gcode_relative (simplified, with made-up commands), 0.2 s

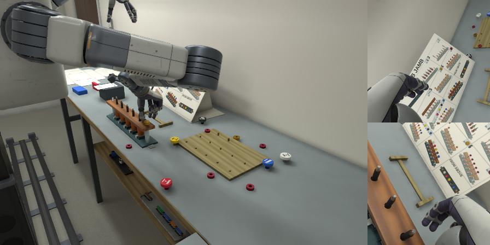R 417 0 95, -1 0 -100, 88 48 -1, 37, tips 20 20 125, 24 72 125, 6 72 126, -10 40 66, -21 39 59. L 510 379 432, 0 0 -100, -77 64 0, 96, tips 15 12 123, 21 -106 124, 4 -106 125, -13 -107 122, -28 -104 102. Base. Camera -29 -844 509, 54 73 -42, 81 -59 -1

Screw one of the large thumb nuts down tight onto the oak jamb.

T1 G91 G1 X3.9 Y-15.9 Z-0.1 A0.0 B0.0 C0.0 S33.1
T1 M100 (thumb) -1.4 2.7 -1.0
